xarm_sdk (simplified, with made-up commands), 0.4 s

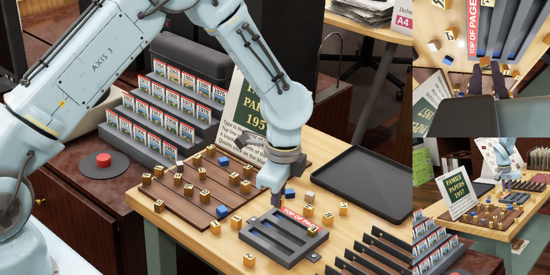R 564 -137 62, 0 0 -100, -95 -32 0, 16. Base. Camera -195 -706 769, 60 61 -53, 71 -70 -1
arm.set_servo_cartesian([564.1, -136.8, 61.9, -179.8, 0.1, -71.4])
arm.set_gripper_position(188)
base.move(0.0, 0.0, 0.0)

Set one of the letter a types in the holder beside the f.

arm.set_servo_cartesian([571.5, -198.0, 51.4, -179.7, -0.1, -89.6])
arm.set_gripper_position(121)
base.move(0.0, 0.1, 0.0)
